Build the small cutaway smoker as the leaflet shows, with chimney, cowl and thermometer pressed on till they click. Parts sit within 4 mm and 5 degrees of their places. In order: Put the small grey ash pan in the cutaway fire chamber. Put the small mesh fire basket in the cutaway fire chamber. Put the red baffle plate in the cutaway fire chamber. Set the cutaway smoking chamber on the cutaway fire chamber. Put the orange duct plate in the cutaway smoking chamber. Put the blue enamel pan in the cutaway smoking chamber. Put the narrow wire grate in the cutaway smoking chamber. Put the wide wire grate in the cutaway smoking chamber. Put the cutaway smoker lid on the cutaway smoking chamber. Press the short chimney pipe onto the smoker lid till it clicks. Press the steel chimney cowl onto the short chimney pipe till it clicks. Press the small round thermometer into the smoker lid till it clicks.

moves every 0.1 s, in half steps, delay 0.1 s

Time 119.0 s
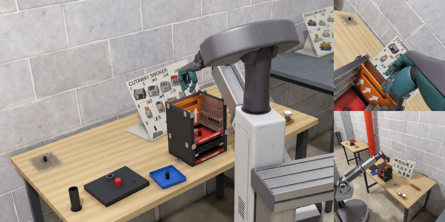C525 R512675670497600505421494561018t515532622i521564623m504564623r488565619l472566608e545637633

Rt500469502i497531498m501480480r502477483l505482493
Rt500466499i495531495m502478471r503472469l509471479
Rt500475497m501484474r504479467l508474468
Ri498509497m501493485
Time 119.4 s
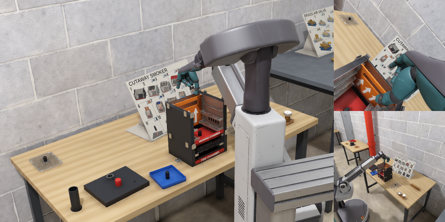C525 R512675670497600505421494561056t515498624i517598620m505541598r491537595l479541594e545637633

Rt500495499m501497493r500498491l502496487
Rm500499497r500499496l502499496
R500500503500502500500t500502500i500498500l501499495
R493500502500506500500t500506500i500495501m500500499
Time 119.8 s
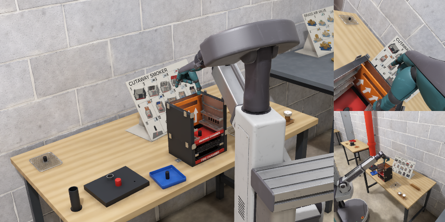C525 R512675670497600505421494561064t515490622i516603619m506536588r491532579l481533575e545637633

R486500501500512500500t500509500i499493502l501500497
R473498500500522500500t500511500i499491503
R466498499499530499500t500510497i500491499
R462500495497534500500t500511490i500491494
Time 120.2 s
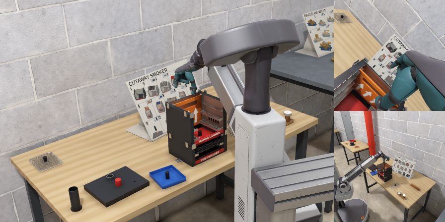C525 R508675670498600505429495570049t515501622i515593621m506536587r491531578l481532571e541637631

R464500492497536500500t500510487i500491488
R466498490500538500500t501509489i501491486
R467498486500538500500t501509492i502490490
R471500481497536500500t501505496i501496495
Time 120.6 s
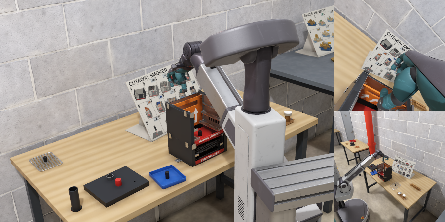C525 R500675668499600505450496586029t516515609i516581608m506536587r491531578l481532571e529637625

R474500479497536500500t500505497i500496498
R476500476497538500500t500501500i500499500
R479500473497538500500t500505499i501494498m500500499r500500498l501500499
R480500468497538500500t500501499i500499500m500501500r500500499l501500500
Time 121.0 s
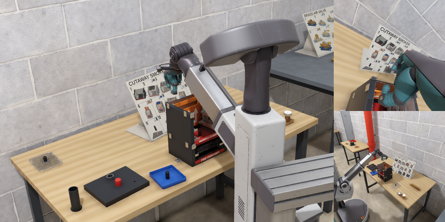C525 R495675663500600502475498597021t517520605i517576605m506536587r491531578l481532571e518637618

R483500465499536499500t500504499i500496499m500500499l501500500
R484500461497536500500t500499500i500501501m500500501r500500501
R487500458497538500500
R490500455497538500500
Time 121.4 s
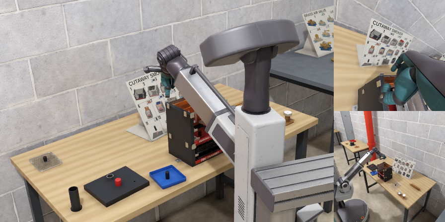C525 R491675655501600501501499600017t517523605i517573605m506536587r492531578l482532570e509636610

R491500451497538500500
R491502448497536500500
R493504445496536502500
R495510441497536503500
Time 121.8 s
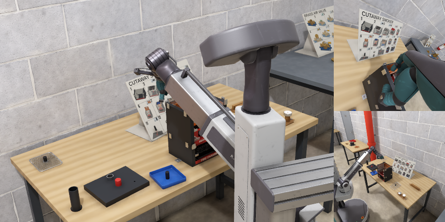C525 R488675644501600500528500596019t517522605i517574605m506536587r492531578l482532570e500636602

R494520438499536501500
R494540435497536500500
R496558434496536502500
R497578441496532502500
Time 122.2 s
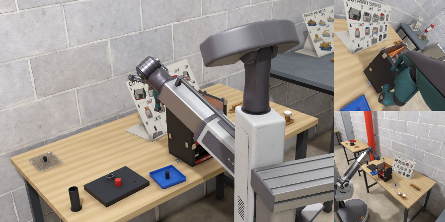C525 R487681631499600499553501585019t517522605i517574605m506536587r492531578l482532570e494640592

R499594450496526502500
R498604460497520500500
R500606467497516500500
R499606472497514500500
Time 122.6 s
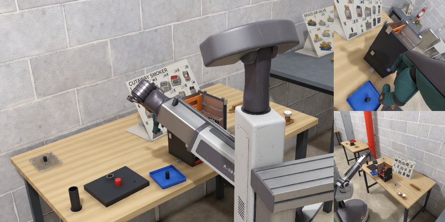C525 R486700620498600499567502574019t517522605i517574605m506536587r492531578l482532570e490656584

R499606472499514501500
R499604472499514501500
R499598472499512501500
R500578479499510501500
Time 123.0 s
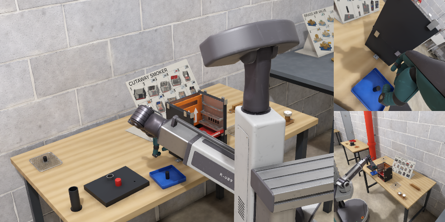C525 R486722614498600498574503567019t517522605i517574605m506536587r492531578l482532570e489675579

R501556484497508500500
R501530493
hold
hold
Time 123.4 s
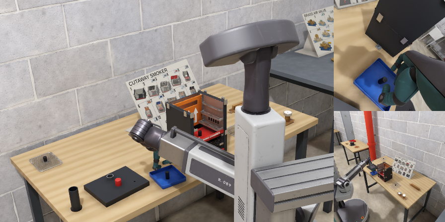C525 R486733610498600498577503563019t517522605i517574605m506536587r492531578l482532570e489685577

hold
hold
R510512501t500501499i500498500
R517526499501500501500t500505499i500495500
R516536501t501505499
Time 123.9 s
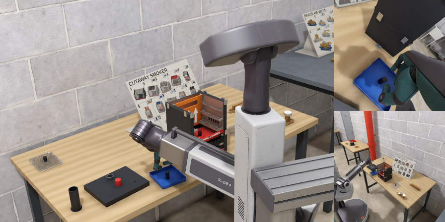C525 R487734610497600497577504563018t517522604i517573605m506536587r492531578l482532570e489686577

R510538501t501504500i501495500
R503534503i501495499
R501528501t500502500i500495499
R501516501t500502500i500495499
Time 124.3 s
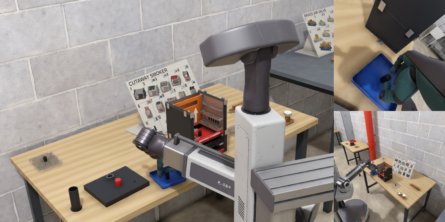C525 R489742610497600498577504563010t518527604i518567605m506536587r492531578l482532570e492692576

Rt500503500i501495500
Rt500503500i501496500
Rt500503500i501495499
Rt500503500i500495499
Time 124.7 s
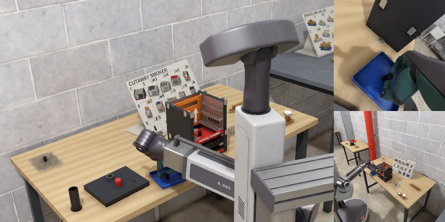C525 R489743610497600498577504563003t517531604i519561605m506536587r492531578l482532570e492694576

Rt500504500i499500500
Rt500501499i500499499m500500499r500500499
Rt501503497i501496497m500499497r500499497l501500498
Rt501505496i502492495m500498496r500499496l502499496
Rm500498496r500499496
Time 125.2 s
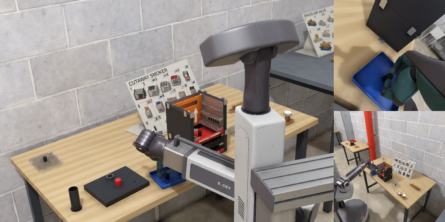C525 R489743610497600498577504563000t518533604i519560604m506536585r492531577l482532569e492694576

Rt500506498i501492496m500498496r500499496l502499496
Rm500498496r500499496l501499496
Rm500499496r500499496l501499496
Rt500505497m500499496r500499496l501499496
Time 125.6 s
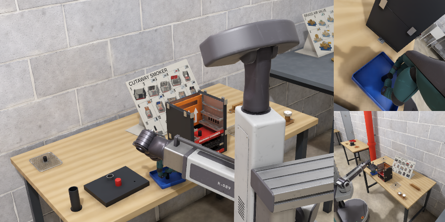C525 R489743610497600498577504563000t518534604i519560604m507533580r492529573l483530564e492694576

R500498503i502491495m500499496r500499496l501500497
R500484503m500499496r500499496l501500498
R500464503500498500500m500499496r500499496l500501498
R502438507500496500500m500499496r500500496
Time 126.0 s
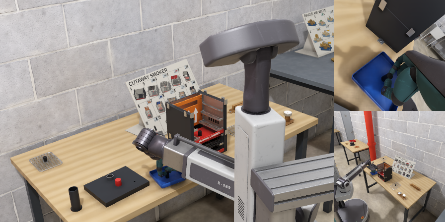C525 R489741610497600498577504564000t518534604i519559604m507532575r492528568l484530560e492693576

R500414511500492500500
R499396518500486500500t500505496m500500497r500500497l500501499
R498388526500482500500
R497384530500480500500
